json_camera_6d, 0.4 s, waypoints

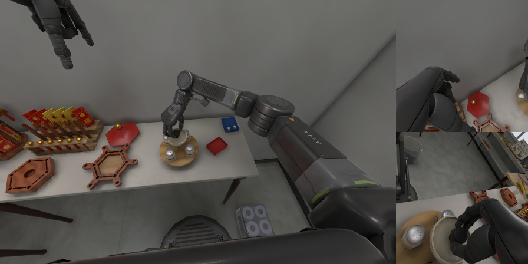R -97 2 624, 0 63 78, -70 55 -45, 26, tips 16 26 125, 24 66 126, 6 66 125, -10 43 56, -22 42 51. L -265 -183 316, 0 63 78, 10 77 -63, 72, tips 15 12 123, 15 -105 124, 6 -43 74, -10 -40 66, -21 -39 60. Base. Head -6 50. Camera 654, 0 -63 -78
{"right": {"position": [-0.097, 0.002, 0.624], "rotation": [0.711, 0.548, -0.441, -0.703, 0.549, -0.451], "gripper": 0.026, "thumb": [0.016, 0.026, 0.125], "index": [0.024, 0.066, 0.126], "middle": [0.006, 0.066, 0.125], "ring": [-0.010, 0.043, 0.056], "little": [-0.022, 0.042, 0.051]}, "left": {"position": [-0.265, -0.183, 0.316], "rotation": [0.995, -0.079, 0.062, 0.101, 0.772, -0.627], "gripper": 0.072, "thumb": [0.015, 0.012, 0.123], "index": [0.015, -0.105, 0.124], "middle": [0.006, -0.043, 0.074], "ring": [-0.010, -0.040, 0.066], "little": [-0.021, -0.039, 0.060]}, "base": [0.000, 0.000, 0.000], "head": [-0.100, 0.876]}

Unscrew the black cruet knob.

{"right": {"position": [-0.096, 0.002, 0.625], "rotation": [0.177, 0.763, -0.621, -0.984, 0.135, -0.115], "gripper": 0.034, "thumb": [0.016, 0.021, 0.125], "index": [0.024, 0.072, 0.126], "middle": [0.006, 0.071, 0.125], "ring": [-0.010, 0.043, 0.056], "little": [-0.021, 0.042, 0.051]}, "left": {"position": [-0.265, -0.183, 0.316], "rotation": [0.995, -0.079, 0.062, 0.101, 0.772, -0.628], "gripper": 0.072, "thumb": [0.015, 0.012, 0.123], "index": [0.015, -0.106, 0.124], "middle": [0.006, -0.043, 0.074], "ring": [-0.010, -0.040, 0.066], "little": [-0.021, -0.039, 0.060]}, "base": [0.000, 0.000, 0.000], "head": [-0.099, 0.874]}
